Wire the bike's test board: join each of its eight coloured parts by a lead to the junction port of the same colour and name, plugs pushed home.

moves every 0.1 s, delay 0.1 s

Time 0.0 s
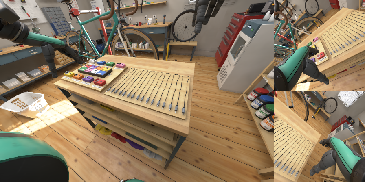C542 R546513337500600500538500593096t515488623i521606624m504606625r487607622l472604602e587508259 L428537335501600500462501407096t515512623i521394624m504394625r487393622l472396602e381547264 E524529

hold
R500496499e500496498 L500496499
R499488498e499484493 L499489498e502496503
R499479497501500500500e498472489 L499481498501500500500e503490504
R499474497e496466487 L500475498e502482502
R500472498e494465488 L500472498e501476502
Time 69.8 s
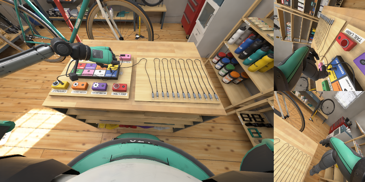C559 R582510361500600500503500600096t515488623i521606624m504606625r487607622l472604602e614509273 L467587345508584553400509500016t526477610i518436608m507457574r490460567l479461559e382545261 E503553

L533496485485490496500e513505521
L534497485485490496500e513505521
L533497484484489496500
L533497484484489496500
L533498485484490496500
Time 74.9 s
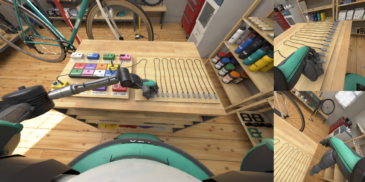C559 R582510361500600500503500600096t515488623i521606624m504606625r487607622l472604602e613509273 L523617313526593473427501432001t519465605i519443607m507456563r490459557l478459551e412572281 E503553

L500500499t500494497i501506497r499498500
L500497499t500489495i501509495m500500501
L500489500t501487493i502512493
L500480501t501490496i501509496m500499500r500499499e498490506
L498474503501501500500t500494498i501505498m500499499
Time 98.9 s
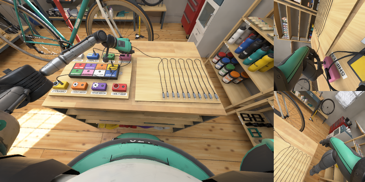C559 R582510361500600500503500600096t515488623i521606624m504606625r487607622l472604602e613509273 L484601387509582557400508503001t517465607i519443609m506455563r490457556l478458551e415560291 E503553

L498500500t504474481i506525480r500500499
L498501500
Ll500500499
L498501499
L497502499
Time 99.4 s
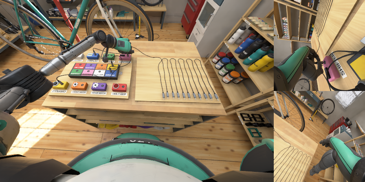C559 R582510361500600500503500600096t515488623i521606624m504606625r487607622l472604602e613509273 L484601387509581557400508503000t517464607i518443609m506455563r490457556l478458551e415560291 E503553

L497503499t504474480i506526479m500500499
L497504499e499497500
L497505499
L497506500
L497507499
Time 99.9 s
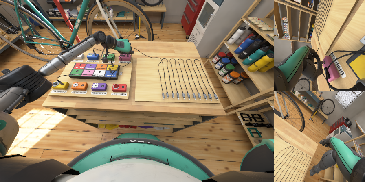C559 R582511361500600500503500600096t515488623i521606624m504606625r487607622l472604602e613509273 L483602387509581558400509503000t517464607i518443609m506455562r490457556l478458550e414560291 E503553

L497507499
hold
hold
L496507499
L496508498
L496509498
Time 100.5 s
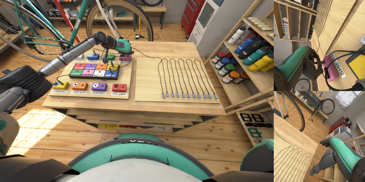C559 R582511361500600500503500600096t515488623i521606624m504606625r487607622l472604602e613509273 L483602388509581558400509503000t517464607i518442609m506455562r490457556l478458550e414560291 E503553

L497510499
L497510498
L497511497
L497511498t506476483i507528477
L497512499
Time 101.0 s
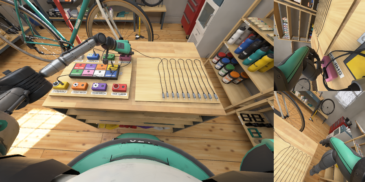C559 R582511361500600500503500600096t515488623i521606624m504606625r487607622l472604602e613509273 L483604387509581558400509503000t515462605i518441611m506455562r490457556l478458550e414561290 E503553

hold
hold
hold
L497511498
L497512498
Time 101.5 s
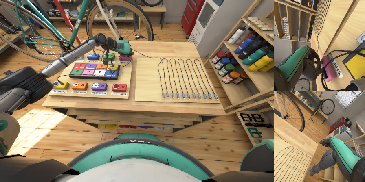C559 R582511361500600500503500600096t515488623i521606624m504606625r487607622l472604602e613509273 L483604388509581558400509503000t515462605i518441611m506455562r490457556l478458550e414561291 E503553

L497512498
L497512497
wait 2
L499509498t506479486i507527479m500501501r500500501l500500501
L500507498t504490494i504516488m500501505r500501504
L501505499t503504500i501501496m500501507r500502508l501502505
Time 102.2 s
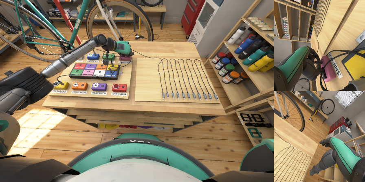C559 R582511361500600500503500600096t515488623i521606624m504606625r487607622l472604602e613509273 L483605388509581558400509503000t515461605i518440611m506455562r490457556l478458551e414561291 E503553

L502503500t503509502i500495497m500501510r500502505l501503508
L501501500t503510502i500494497m500500510r500501503
L500497500i499494500m500500508r500500504
L500492500t500503500i500498500r500500504
L500486499i500500501m500499505r500500505
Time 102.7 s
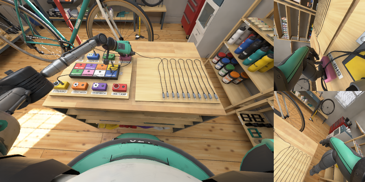C559 R582511361500600500503500600096t515488623i521606624m504606625r487607622l472604602e613509273 L484604387509581557400508503010t518471607i518435607m506457573r490459563l478461559e415561291 E503553

L500484499t499499500m500500502r500501503
L501487498m500500499r500501500
L500493499r500500499
L500498499
Lr500500499
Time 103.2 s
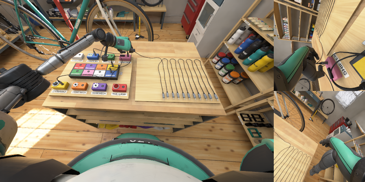C559 R582511361500600500503500600096t515488623i521606624m504606625r487607622l472604602e613509273 L484598387508581557400508503011t517471607i518435608m506456575r490460567l479461559e413559291 E503553

hold
hold
hold
L499494498
L499487495
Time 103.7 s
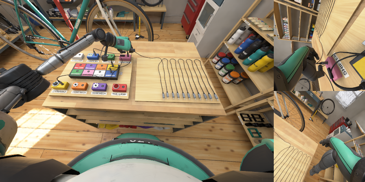C559 R582511361500600500503500600096t515488623i521606624m504606625r487607622l472604602e613509273 L484598386509582557400508503010t517471607i518435608m506456575r490460566l479461559e413559291 E503553

L500477491499500500500
L502472486498499499500
L509475479494496499500e488487498
L518483471490494498500e492489500
L525491467487492497500e497494501
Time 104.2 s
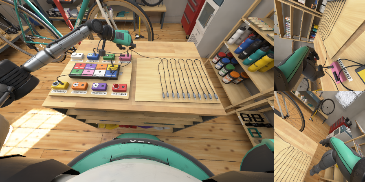C559 R583511361500600500503500600096t515488623i521606624m504606625r487607622l472604602e614509273 L487586378507585553400509499010t517471607i518435608m506456575r490460566l479461559e408554290 E503553

L528496465485490496500e501497502
L529497463484490496500
L529497463484490496500
L530498463484490496500
L530498463483490496500
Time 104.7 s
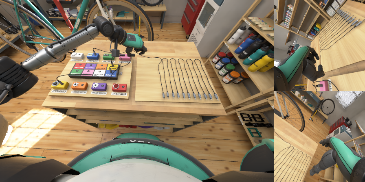C559 R582510361500600500503500600096t515488623i521606624m504606625r487607622l472604602e613509273 L502584358507596529403514478010t517471607i518435608m506456575r490460566l479461559e409552291 E503553

L529498463483489496500
L529498463484489496500
L528502464484490496500e511504504
L527507466484490496500e512506503
L524517469484490496500e511512501
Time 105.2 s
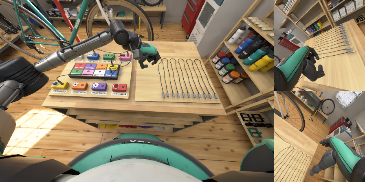C559 R582511361500600500503500600096t515488623i521606624m504606625r487607622l472604602e613509273 L518585338512599501411511456010t517471607i518435608m506456575r490460566l479461559e414554293 E503553

L522526472484490496500
L521531474484490496500
L519531476485490496500
L515531479488492497500
L510529486492495498500
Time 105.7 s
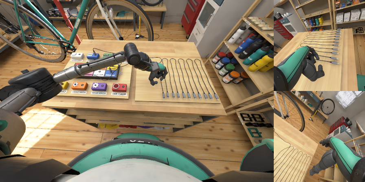C559 R582510361500600500503500600096t515488623i521606624m504606625r487607622l472604602e613509273 L530600322521594475421502438010t517471607i518435608m506456575r490460566l479461559e420563292 E503553

L505521493
L501513498499499499500
L500506500
hold
hold
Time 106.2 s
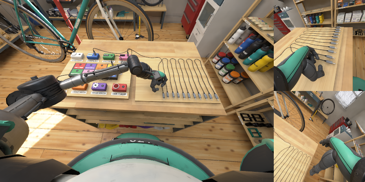C559 R582510361500600500503500600096t515488623i521606624m504606625r487607622l472604602e613509273 L533608320524593471424500435010t517471607i518435608m506456575r490460566l479461559e422569289 E503553

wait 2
L503502496
L507505491500499500500
L511508487500498500500
L513509485501497500500
L511510488
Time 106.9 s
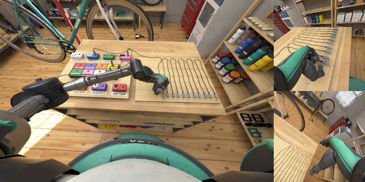C559 R582511361500600500503500600096t515488623i521606624m504606625r487607622l472604602e613509273 L536610317525593472425500434010t517471607i518435608m506456575r490460566l479461559e424571289 E503553

L507511491500499500500
L502510495
L499508498
L497506500
L497506500
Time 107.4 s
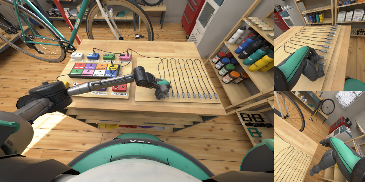C559 R582510361500600500503500600096t515488623i521606624m504606625r487607622l472604602e613509273 L539616313525593473426500433010t517471607i518436607m506456575r490460566l479461559e426574287 E503553

L498506499e499498500
L500504499
L500503500
hold
hold
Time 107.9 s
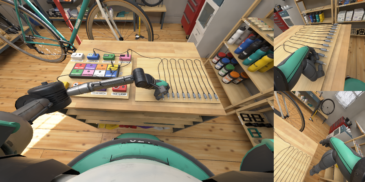C559 R582511361500600500503500600096t515488623i521606624m504606625r487607622l472604602e613509273 L538617313525593473426500433010t518471606i518435608m506456575r490460566l479461559e425574287 E503553

hold
Lt500496500i500504500
Li500505500
Li500505500
Lt499497500i500505500
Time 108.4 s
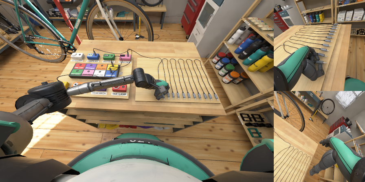C559 R583511361500600500503500600096t515488623i521606624m504606625r487607622l472604602e613509273 L538617313525593473426500433005t518468606i518439608m506457575r490460566l479461559e425574287 E503553

Li500505500
Li500500501
Lt500501499i500501499m500500499
Lt500498498i500503498m500500497r500500497l500499498
Lt500497499i501504498l501499497
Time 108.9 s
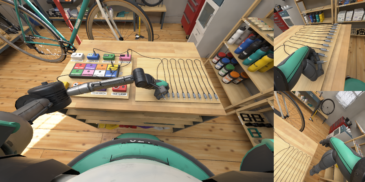C559 R582511361500600500503500600096t515488623i521606624m504606625r487607622l472604602e613509273 L538617313525593473426500433003t518467605i518442607m506457574r490460566l479461559e425574287 E503553

Lt500496499i501504499m500500497r500500497
Lt500496499i501504499m500500497r500500497l501499498
Lm500500497r500500497l500500498
Lt500496499i500505499m500500497r500500497l500500498
Lm500500497r500500497l500500498
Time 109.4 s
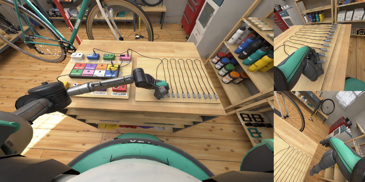C559 R582511361500600500503500600096t515488623i521606624m504606625r487607622l472604602e613509273 L538618313525593473426500433001t518465605i519443607m506456569r490460561l479460555e425574287 E503553

L500500500t500492496i501508496m500500497l500499498
L499499500t501487494i502512494m500500497r500499498l500499498
L500492500t501487493m500500497l500499498
L500483500t500490495i500508496r500499498
L497476500501500500500t501494497i496505498m500499498
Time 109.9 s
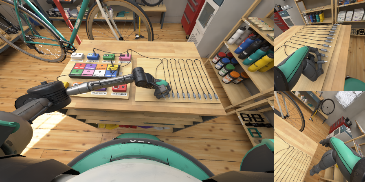C559 R582511361500600500503500600096t515488623i521606624m504606625r487607622l472604602e613509273 L538615313525593473426500433000t517465606i524445607m507456564r490459558l478459552e425574287 E503553

L493472501502500501500r499499499l500499499
L482473504504501503500i500505498m500499499
L468479508506501504500t501492496i501506497r500498499
L458484510508501505500t501491495i501507496
L452486511509502506500t502490495i502508495
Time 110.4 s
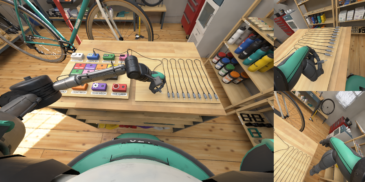C559 R582511361500600500503500600096t515488623i521606624m504606625r487607622l472604602e613509273 L527603315521596480426502433001t518465606i519444608m507455563r490458556l478458551e418568288 E503553

L450487511509502507500t502488494i502510494e462478488
L450487511509501507500t501487493i502511494e463477485
L451487512510501506500t501486492i502512493r499500500e465478481
L451488512510502506500e467478478
L450488513509502507500
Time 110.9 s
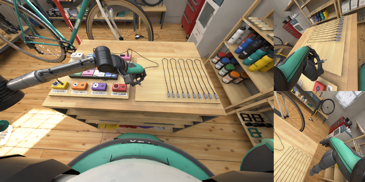C559 R582511361500600500503500600096t515488623i521606624m504606625r487607622l472604602e613509273 L500595322509600498424505436000t519465606i519444608m507455563r490457556l478458551e399557280 E503553

L450487514509501507500
L450488514509501507500t501491495i500508495
L451488514510501507500t501494497i500505497
L451488514510501506500
L450488513509502506500i501505498
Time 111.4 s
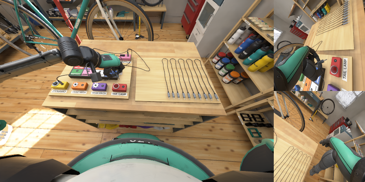C559 R582511361500600500503500600096t515488623i521606624m504606625r487607622l472604602e613509273 L472589329496599516421507439000t519465606i519444608m507455563r490457556l478458551e384545265 E503553

L450488512509501507500
L450488511510501507500
L450489511510501506500
L451491511510501506500
L455498514510501506500
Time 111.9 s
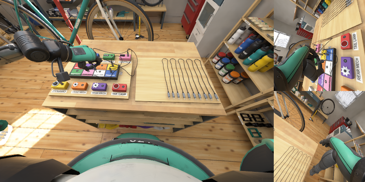C559 R582511361500600500503500600096t515488623i521606624m504606625r487607622l472604602e613509273 L444582336485593534419508442001t519465606i519443608m507455563r490457556l478458551e376533246 E503553

L461507519510501507500
L467517524509501507500
L472524528509502506500i501507496
L480526525507501505500
L488525515505500503500t500492496i501508495
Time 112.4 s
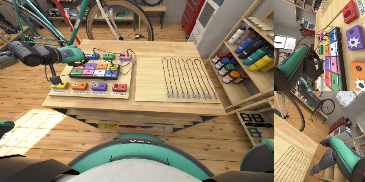C559 R582511361500600500503500600096t515488623i521606624m504606625r487607622l472604602e613509273 L425589348475584549417508445001t519465606i518444608m507455563r490457556l478458551e375531241 E503553

L495519507t501490495i502509495
L499512502t500492496i501508496
L500506500t500494497i501505497
L500502499
Li501506497
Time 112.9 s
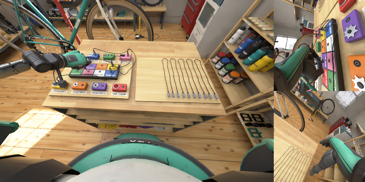C559 R582511361500600500503500600096t515488623i521606624m504606625r487607622l472604602e613509273 L422597351474582552417508445000t519465606i519443608m507455563r490457556l478458551e376534244 E503553

hold
hold
L499503503504500502500
L499506506507500504500
L499508506507501505500t500495498i501505498
L499508506505501504500
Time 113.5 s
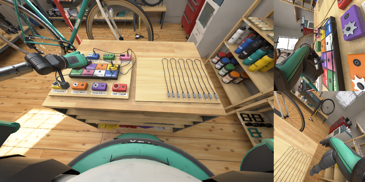C559 R582511361500600500503500600096t515488623i521606624m504606625r487607622l472604602e613509273 L422598353471578556416508446000t519465606i518443608m507455563r490457556l478458551e376535244 E503553

L499507506503500502500t500496498
L500506506i501505497
L500504503
L501501499
L502499495498500499500
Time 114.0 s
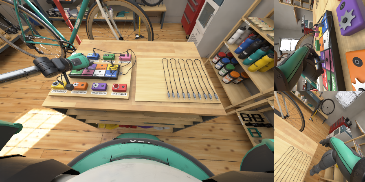C559 R582511361500600500503500600096t515488623i521606624m504606625r487607622l472604602e613509273 L421601356469574560416508447001t518465606i519443608m507455563r490457556l478458551e376537246 E503553

L503498494497500498500
L503498494496500497500
L503498493495500497500
L503499494496500497500
L503500495497500498500t500495498i501505498
